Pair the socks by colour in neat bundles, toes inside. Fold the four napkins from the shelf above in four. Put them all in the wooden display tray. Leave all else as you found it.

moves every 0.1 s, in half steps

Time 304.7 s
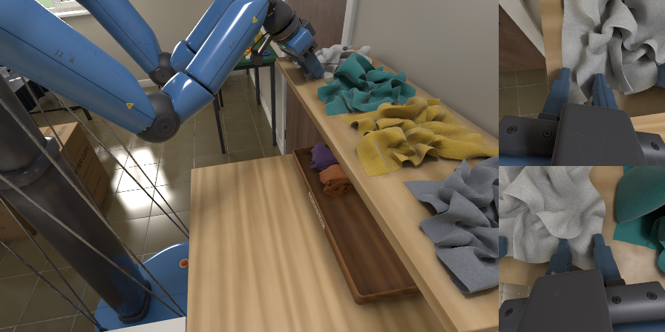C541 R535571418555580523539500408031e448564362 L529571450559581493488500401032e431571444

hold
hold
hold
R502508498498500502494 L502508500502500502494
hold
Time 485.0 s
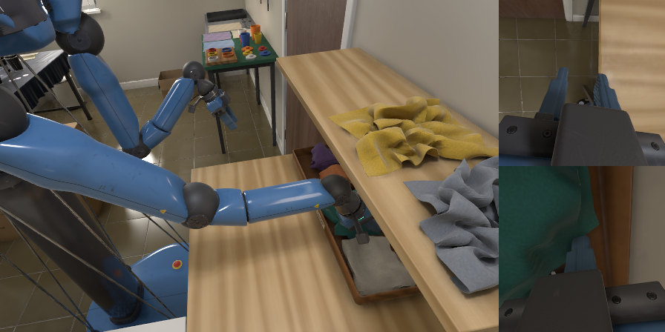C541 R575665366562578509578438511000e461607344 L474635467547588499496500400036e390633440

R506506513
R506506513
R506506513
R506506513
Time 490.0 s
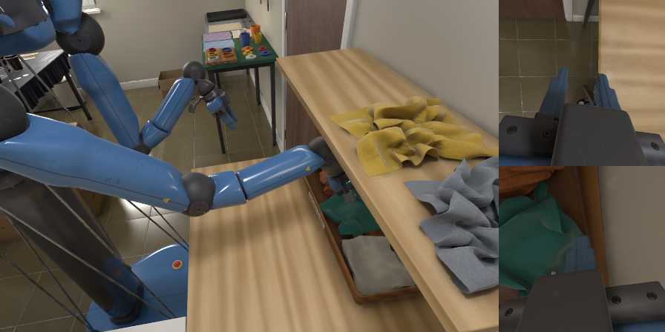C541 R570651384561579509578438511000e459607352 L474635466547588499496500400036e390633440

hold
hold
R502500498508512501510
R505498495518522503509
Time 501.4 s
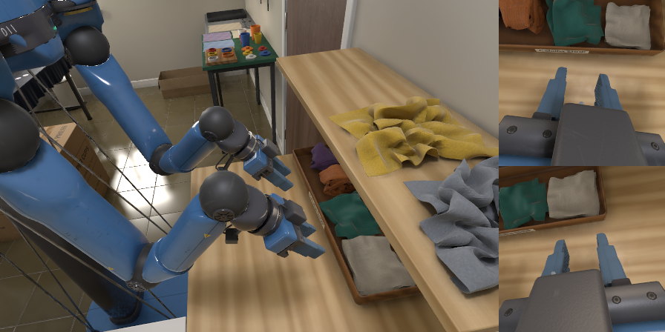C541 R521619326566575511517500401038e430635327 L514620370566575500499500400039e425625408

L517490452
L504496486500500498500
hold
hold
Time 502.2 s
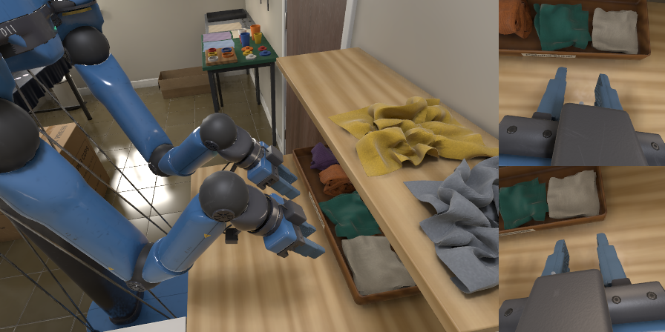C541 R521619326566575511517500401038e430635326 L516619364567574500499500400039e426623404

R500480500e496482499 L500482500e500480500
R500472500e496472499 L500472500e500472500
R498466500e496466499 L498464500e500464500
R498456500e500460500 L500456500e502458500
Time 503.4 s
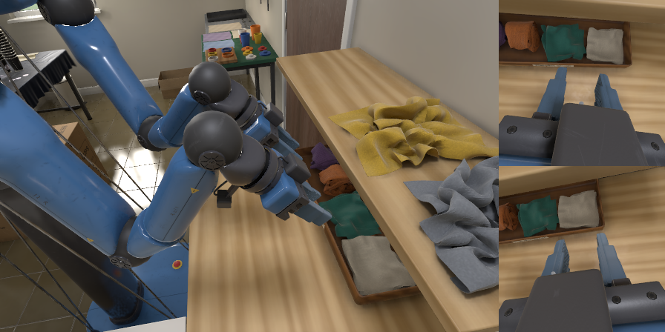C541 R521592326566574511517500401038e431610326 L516593364567574500499500400039e427598404

R498458500e498460500 L500458500e500460500
R498458500e498460500 L500460500e500460500
R500458500e498460500 L498460500e500460500
R500458500e500460500 L498458500e500458500
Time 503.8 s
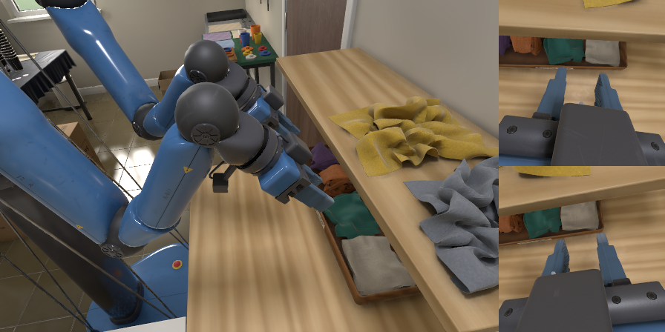C541 R521583326566575511517500401038e431601326 L516584364567574500499500400039e427589404

R500456500e500460500 L500456500e500458500
R500458500e498460500 L500458500e500458500
R500460500e496460499 L500460502e500460500
R500458500e498460500 L500458502e500460500
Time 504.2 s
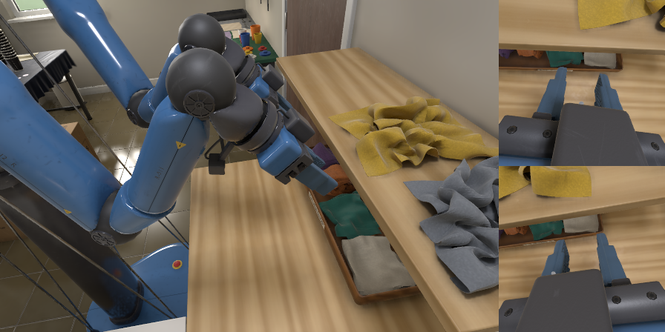C541 R521574326566574511517500401038e431591326 L516574364567574500499500400039e427579404

R500458500e498460500 L500458500e500458500
R500460500e496460499 L500460500e500458500
R498458500e498460500 L498458500e500458500
R498456500e500460500 L498458500e500458500
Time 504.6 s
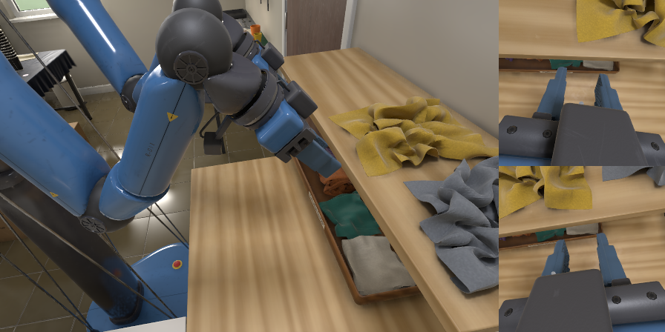C541 R521565325566575511517500401038e431582326 L516565364567574500499500400039e427570404

R500462500e496460501 L500462500e500460500
R500470502e490464503 L500470500e495462503
R500480502e490474503 L500478500e495472503
R500488500e496488501 L500488500
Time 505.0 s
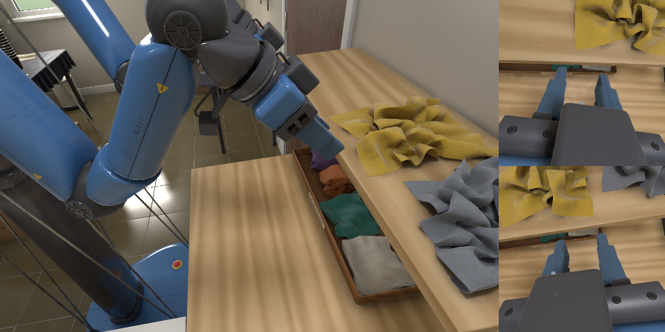C541 R521558326566575511517500401038e430574327 L516558364567574500499500400039e426562404

hold
L500498500
hold
hold
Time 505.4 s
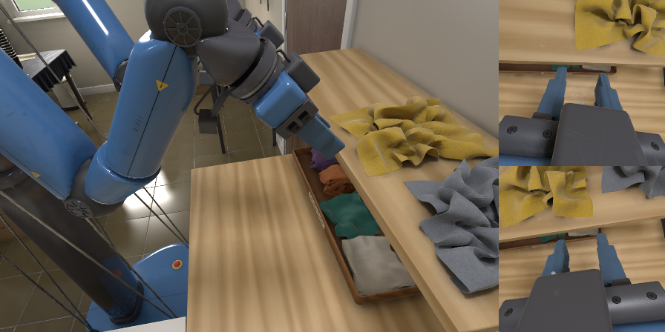C541 R521557326566575511517500401038e430574326 L516558364567574500499500400039e426562404

hold
R514504504497500506500 L516502498499498506500
R529510506496500512500 L535506497498496514500
R538512505498502516500 L543510498500494516500
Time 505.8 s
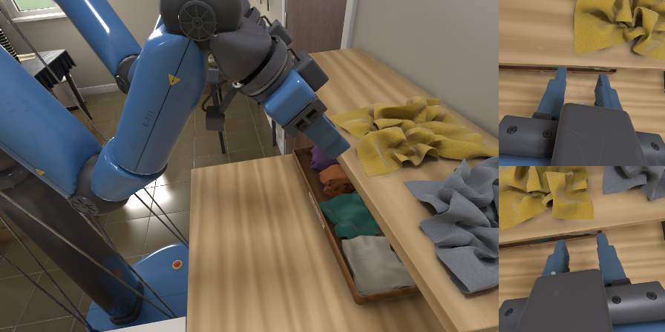C541 R524558326563577510517499401038e434572327 L519558364563577500501499400039e430559403

R540512506498502516500 L543512498500494516500
R538510505498502516500 L541512496500496516500
R534510505498502516500 L539508496500496516500
R532508505498502514500 L537506497500496516500
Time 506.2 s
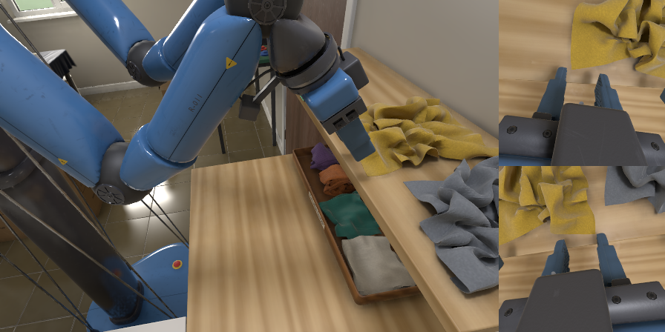C541 R533561327552585508515500401038e444567327 L529561363553585503505500400039e440550400

R529508506498502512500 L533506497498496514500
R518504505499502508500 L520504499499498508500
R506500501
hold
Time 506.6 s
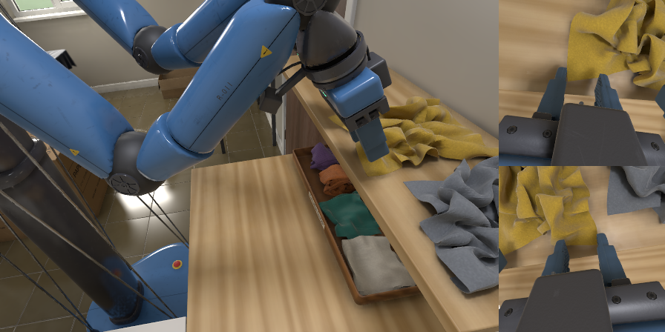C541 R537563328547588507514500401038e450564328 L534563362547588503507500400039e445544399

hold
hold
hold
hold
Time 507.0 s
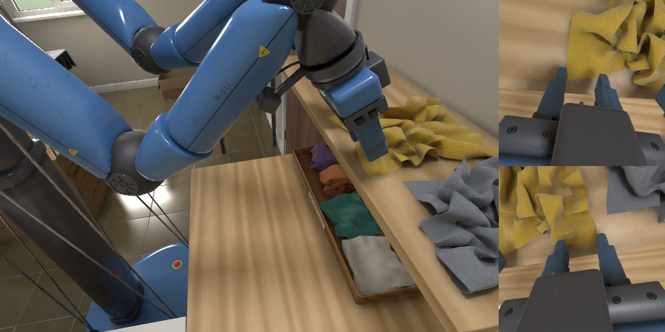C541 R537562328547588507514500401038e449564328 L533562362547588503507500400039e445544399

L500498500
hold
hold
hold
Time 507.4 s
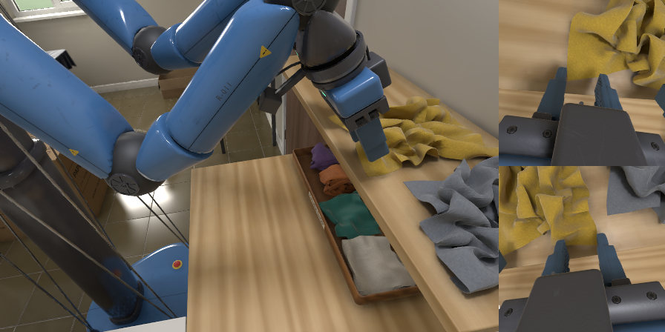C541 R537563328547588507514500401038e449564328 L534562362547588503507500400039e445544399

R506506503499500504500 L506506499499494506500
R512516504499502510500 L514516498499490510500
R516520504499502510500 L518520499498490512500
R515520506499502510500 L518520499498490512500
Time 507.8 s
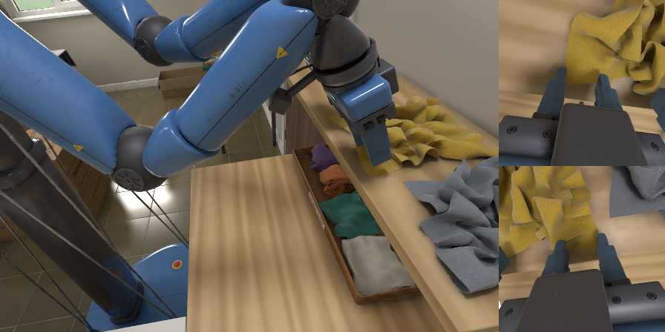C541 R539566329541591505513500401038e452562328 L537566362540592505514500401039e448540398

R515518506499504510500 L518518499498490512500
R512516504499504510500 L514518498498490512500
R508516503 L508516499
R504516503 L506516499
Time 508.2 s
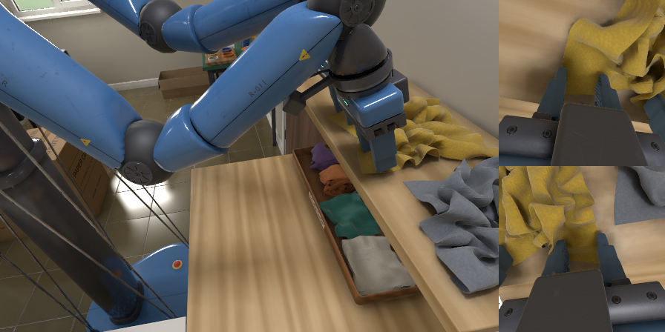C541 R542570330536593504511500401038e455560329 L540570362533594507519500402039e453533397

R500512500500500500500 L502512500
R500506500 L500504500
L500502500
R500504500 L500502500500500500497
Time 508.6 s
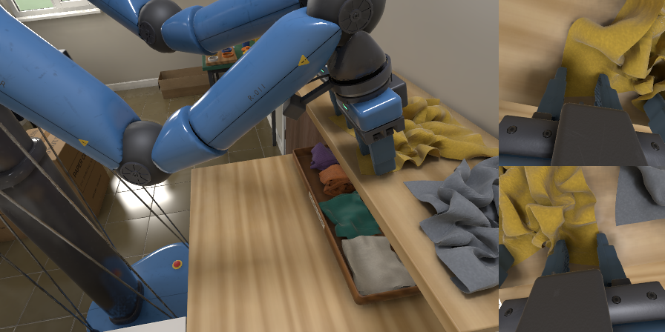C541 R542571330536593504511500401038e454561329 L540571362534594506519500402039e453533397

L500502500
hold
L500500500500500500496
hold
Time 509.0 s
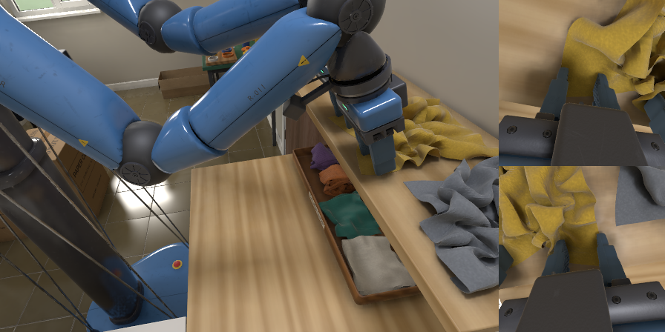C541 R542571330536593504511500401038e454561329 L540572362534594506519500402035e453533397

L500500500500500500503
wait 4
L502500500
hold
L502500500
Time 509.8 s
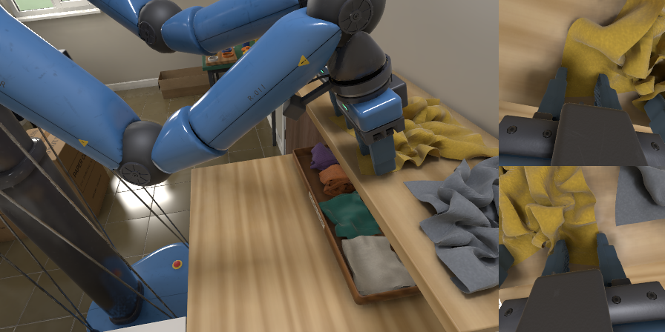C541 R542571330536593504511500401038e454561329 L540572362534594506519500402038e453533397

hold
hold
R500504500500500500494 L500500500500500500494
hold
R500504500500500500494
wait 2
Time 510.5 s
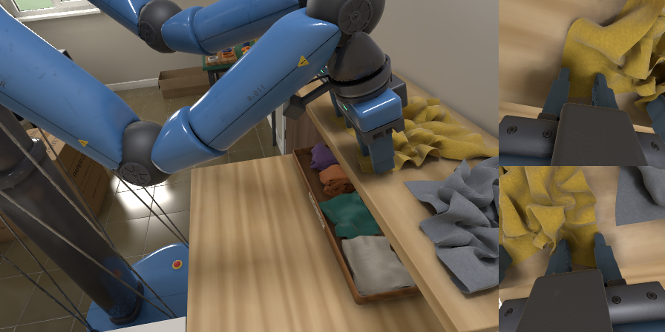C541 R542571330537593504511500401032e454561329 L540572362534594506519500402032e453533397

hold
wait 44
R500504500498500502493 L502500498500500500494
hold
R500504500500500500500 L500500500
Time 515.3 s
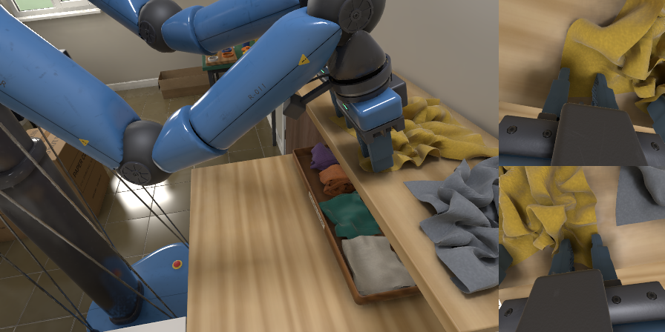C541 R542571330536593504511500401025e454561329 L540572362534594506519500402032e453532397

hold
hold
hold
R500504498500500500494 L500500500500500500494
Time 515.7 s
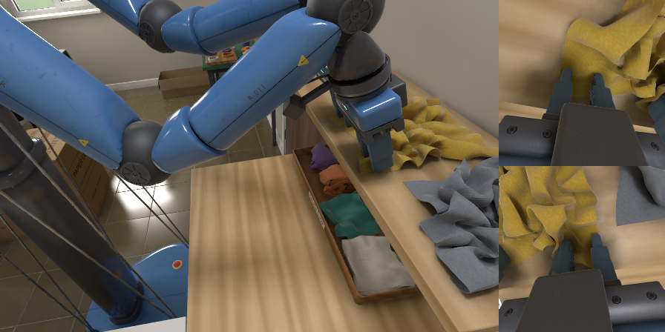C541 R542571330536593504511500401020e454561329 L540572362534594506519500402020e453533397

hold
hold
hold
R500504498498500502494 L502500498500500500494
hold
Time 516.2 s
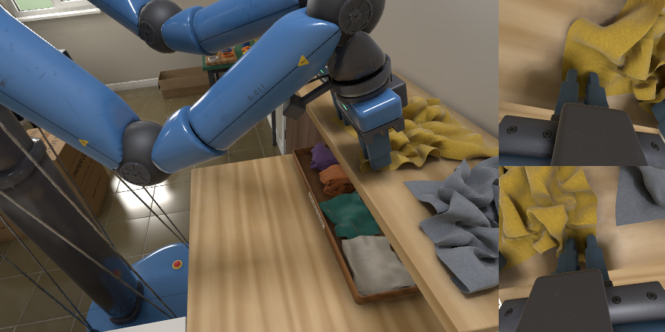C541 R542571330536593504511500401014e454561329 L540572362534594506519500402014e453533397

R500504500500500500500
hold
L500500500
R500504498500500500493 L500500500500500500493
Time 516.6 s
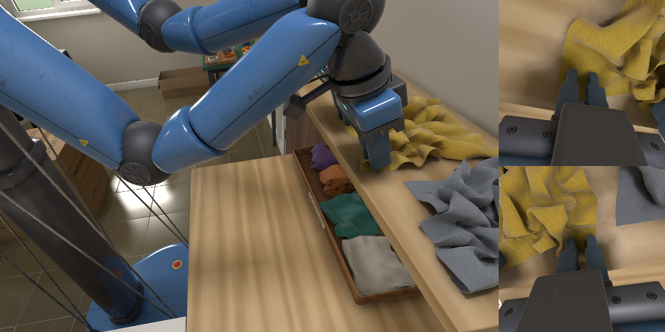C541 R542571330536593504511500401014e454561329 L540572361534594506519500402014e453533397

R500504498500500500493 L500502500500500500486
R498504500500500500495
hold
R500504498
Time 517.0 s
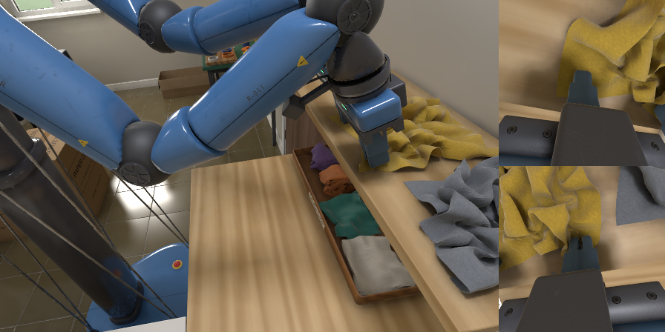C541 R542571330537593504511500401003e454561329 L540572362534594506519500402000e453533397

L500500500
hold
hold
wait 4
L500492500500500502500
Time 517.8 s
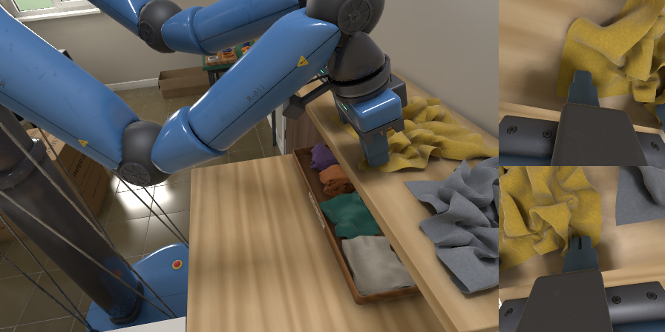C541 R542571330537593504511500401002e454561329 L540572362534594506519500402000e453533397

L498486502499500506511
L498490500499498510500
L498500498496498514521
L498502500496498516500
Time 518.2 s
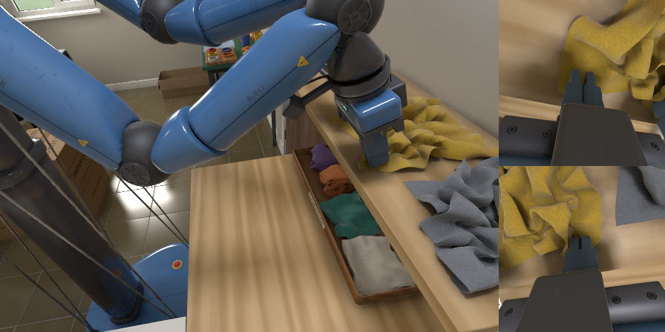C541 R542571330537593504511500401002e454561329 L539570362527596505520500402006e455529397

L496502499495498518526
L496502497497498518500
L496502497498498516510
L496500497496498516500
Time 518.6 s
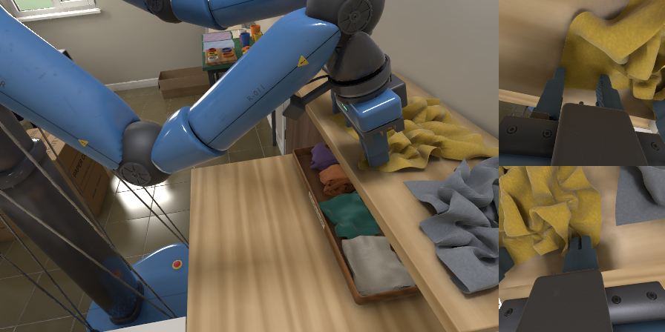C541 R542571330537593504511500401002e454561329 L539571361515599503521500402042e460519397

L496502499496498516500
L498506500499498510500
L500508500
L502508498
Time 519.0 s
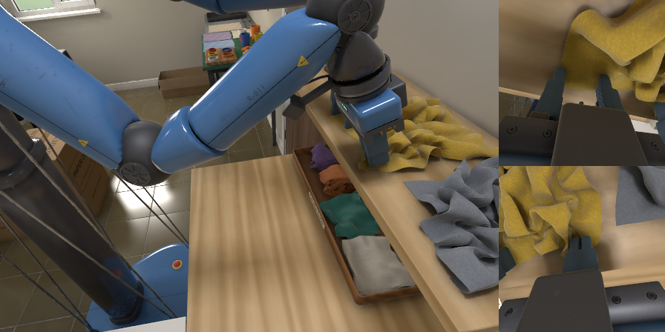C541 R542571330537593504511500401002e454561329 L538572362507600502523500403042e463510397

L502506498
L502504498
L500504500
L500502500
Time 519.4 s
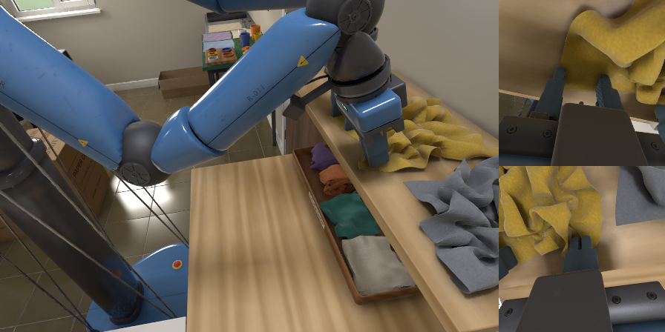C541 R542571330537593504511500401002e454561329 L538573361507600502523500403042e463509397

hold
hold
L500502500500500500496
hold
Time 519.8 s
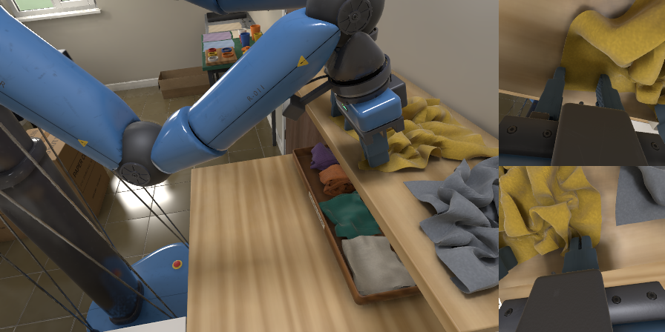C541 R542571330537593504511500401002e454561329 L538573361507600501523500403042e463509397

hold
hold
L500502500500500500496
hold
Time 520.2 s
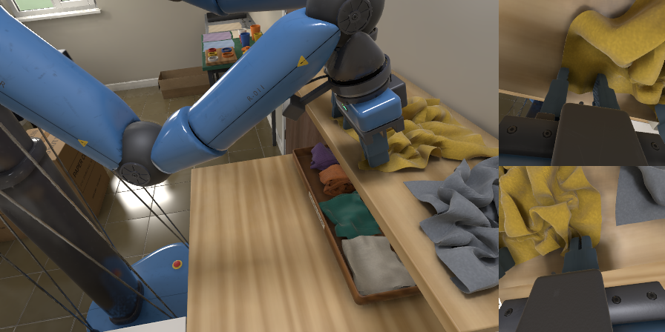C541 R542571330537593504511500401002e454561329 L538573361507600501523500403034e463510397

hold
L502502502500500500496
hold
hold
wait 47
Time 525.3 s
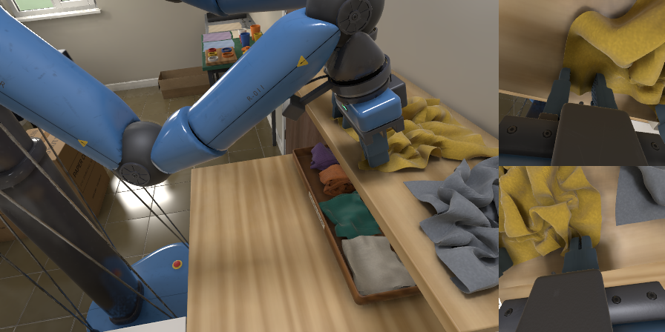C541 R542571330537593504511500401002e454561329 L538573362507600501523500403030e463511397

L500502500500500500496
L500502502
hold
hold
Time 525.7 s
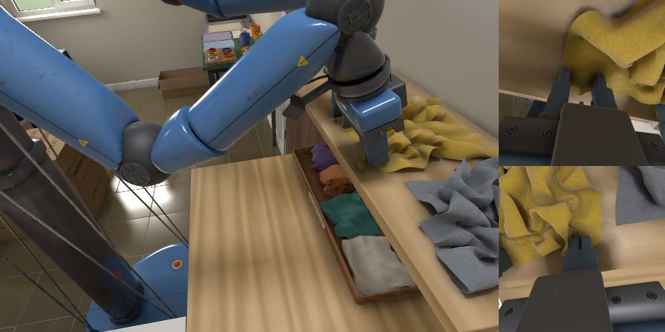C541 R542571330537593504511500401002e454561329 L538573362507600501523500403027e463512397

hold
hold
L502502500500500500496
hold
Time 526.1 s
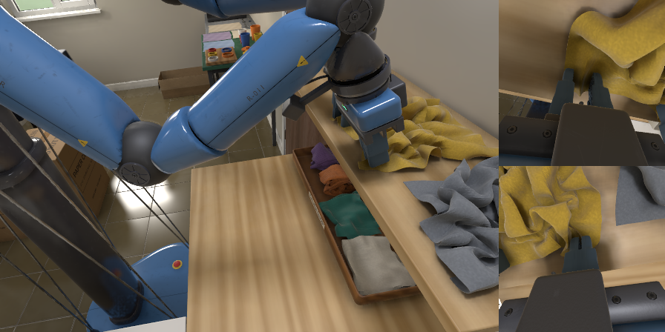C541 R542571330537593504511500401002e454561329 L538573362507600501523500403022e463512397

hold
L502502500500500500496
hold
L502502502
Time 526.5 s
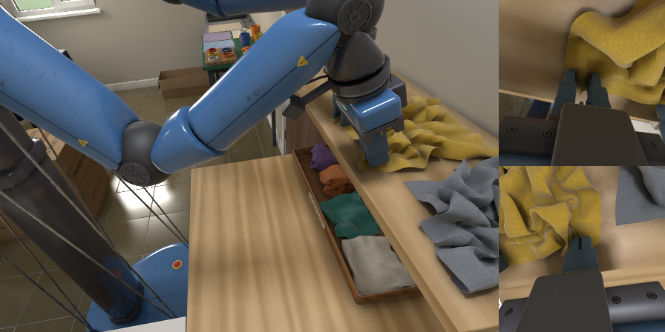C541 R542571330537593504511500401002e454561329 L538573362507600501523500403018e463511398

hold
hold
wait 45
L500502500500500500496
hold
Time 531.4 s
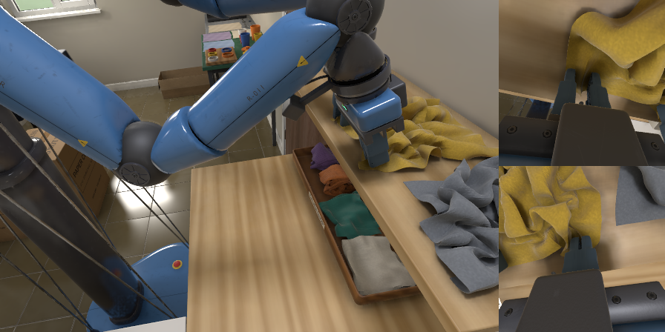C541 R542571330537593504511500401002e454561329 L538573362507600501523499403018e463512398

hold
hold
hold
L502502500
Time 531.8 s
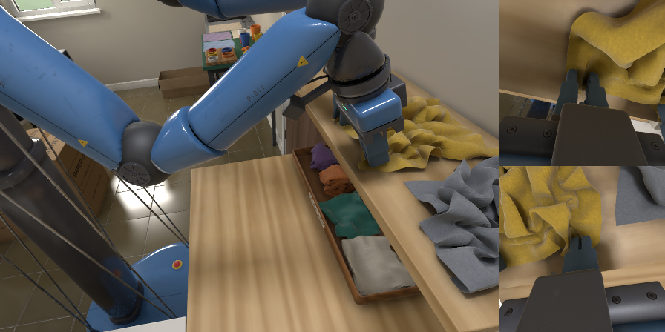C541 R542571330537593504511500401002e454561329 L538573362507600501523499403014e463512398

hold
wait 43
L502502500500500500493
L500502500500500500493
L500502500500500500493
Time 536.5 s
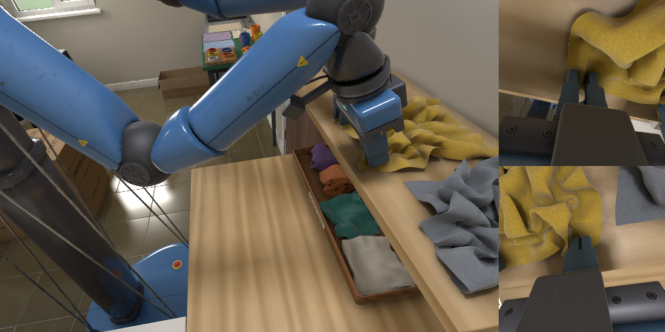C541 R542571330537593504511500401002e454561329 L538573362507600501523499403006e463512398

L502502500502500500494
L502502500
hold
hold
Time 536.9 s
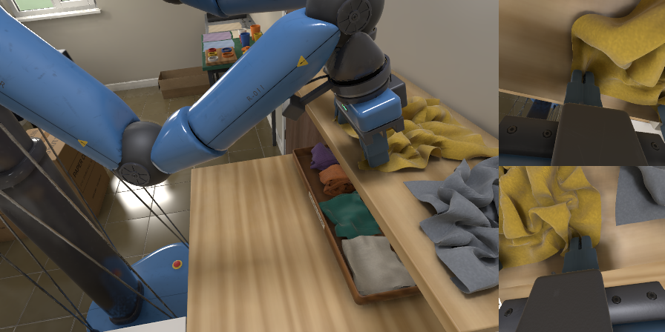C541 R542571330537593504511500401002e454561329 L538573362507600502523500403003e463511398

L502502500500500500495
hold
hold
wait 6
R498496502499498496500 L499494508501502492500
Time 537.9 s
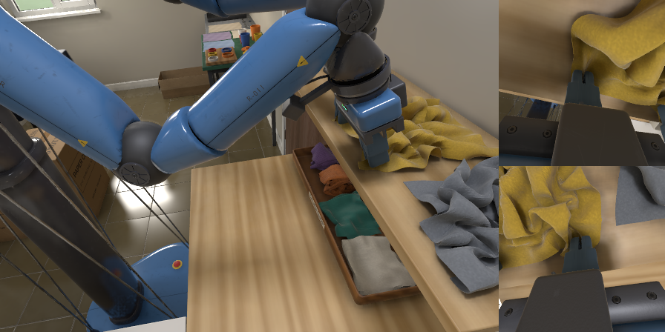C541 R542571330537593504511500401002e454561329 L538572363507600502523500403002e463511398

R493486503499496490500 L494486515502506486500
R491478505502496486500 L489480519502506484500
R489474504502496484500 L489474519505506482500
R485474508502496484500 L484474526505506480500
